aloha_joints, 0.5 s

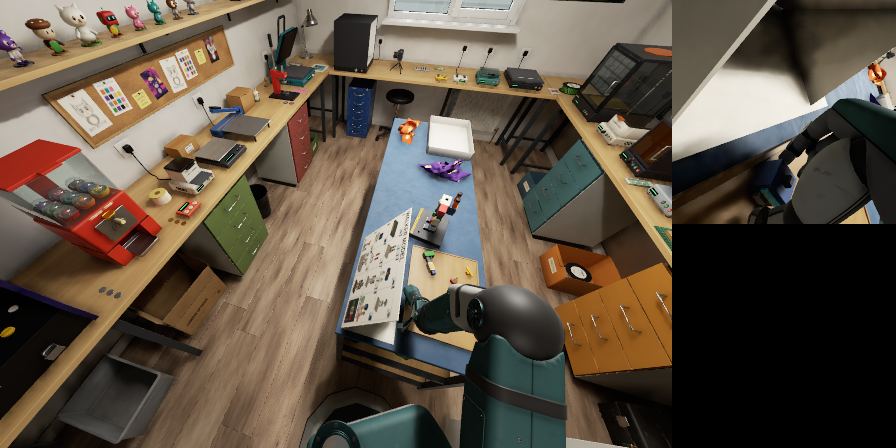R joints -63 58 112 -30 -30, 308 469 829, 32 -3 -95, 7 100 -1, 31, tips 15 15 124, 15 78 125, 6 44 74. Torso joints 743. Base. Head 77 52. Camera -43 247 1688, 14 60 -79, 98 -22 0
[-1.092, 1.014, 1.952, -0.531, -0.521, 0.32, 0.015, 0.015, 0.124, 0.015, 0.078, 0.125, 0.006, 0.044, 0.074, 0.743, 0.000, 0.000, 0.000, 1.349, 0.905]

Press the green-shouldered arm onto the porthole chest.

[-1.092, 1.014, 1.952, -0.531, -0.521, 0.19, 0.015, 0.024, 0.124, 0.015, 0.068, 0.125, 0.006, 0.044, 0.074, 0.743, 0.000, 0.000, 0.000, 1.349, 0.906]
